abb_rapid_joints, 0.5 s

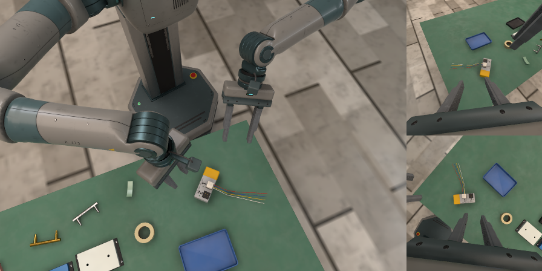R joints 113 47 -110 104 100 -76 32, 632 -265 1006, 14 7 -99, 38 -93 -1, 38. L joints 99 24 -97 114 -112 61 -114, 617 -54 989, 41 -38 -82, -56 -82 11, 63. Torso joints 661. Camera 795 -298 1696, -31 21 -93, 53 85 1
T_ROB_R: MoveAbsJ [113.2,46.9,-109.8,103.6,100.3,-76.0,32.0], vmax, fine, tool0;
T_ROB_R: g_MoveTo 38.0;
T_ROB_L: MoveAbsJ [99.5,23.6,-97.2,114.2,-111.7,61.3,-113.6], vmax, fine, tool0;
T_ROB_L: g_MoveTo 62.7;
Set_torso [661.4];

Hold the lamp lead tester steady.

T_ROB_R: MoveAbsJ [106.1,41.3,-110.5,103.4,92.9,-65.7,28.6], vmax, fine, tool0;
T_ROB_L: MoveAbsJ [85.4,20.6,-100.1,111.2,-141.6,46.2,-117.1], vmax, fine, tool0;
